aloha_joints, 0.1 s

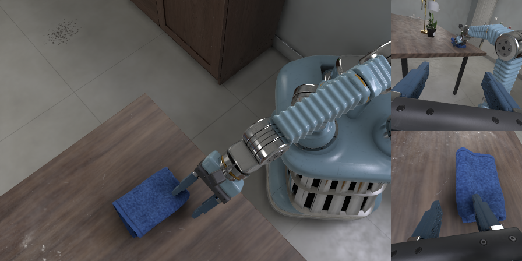R joints 105 -38 50 109 16 28 156, 411 -542 790, 41 -67 -62, -62 -70 34, 55. L joints -10 -31 -7 125 63 72 91, 286 102 906, 22 -97 -7, -97 -22 5, 94. Torso joints 182. Camera 619 -511 1575, -44 -3 -90, -6 100 0
[-0.168, -0.535, -0.114, 2.190, 1.108, 1.249, 1.581, 1.00, 1.834, -0.666, 0.881, 1.899, 0.284, 0.490, 2.726, 0.59, 0.182]

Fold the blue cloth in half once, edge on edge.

[-0.168, -0.535, -0.114, 2.190, 1.108, 1.249, 1.581, 1.00, 1.832, -0.667, 0.878, 1.898, 0.284, 0.493, 2.725, 0.62, 0.182]
